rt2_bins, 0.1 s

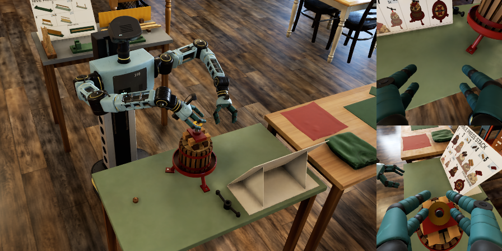R 623 83 1076, 28 71 -65, 93 -38 -1, 24, tips 19 -21 130, 19 19 129, -19 27 131, -19 -27 131. L 481 382 864, 70 -33 -64, -42 -91 1, 76, tips 19 46 131, 19 -46 131, -19 -46 131, -19 47 131. Base. Camera 1607 -719 2046, -63 47 -62, 57 82 5

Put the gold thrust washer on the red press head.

0 127 128 126 128 128 128 199 128 128 128 128 128 128 128 128 128 128 128 128 128 128 128 128 128 128 80 128 128 128 128 128 128 128 128 128 128 128 128 128 128 128
